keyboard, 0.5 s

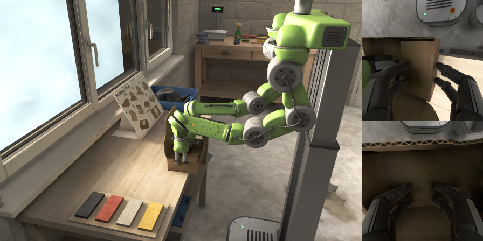R 29 802 1305, -13 99 3, -24 0 -97, 38, tips 18 -28 146, 18 27 146, -18 28 147, -18 -28 146. L 15 749 1174, 8 93 37, -21 37 -90, 52, tips 19 34 147, 18 -35 146, -18 -36 146, -18 34 147. Base. Camera 822, 0 43 90, 100 0 0

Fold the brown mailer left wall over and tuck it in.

R> z20 thumb -1 0 1 index 0 1 0 L> f3 k1 thumb 0 -1 0 index 0 2 0 middle 0 3 0 ring 0 -1 0
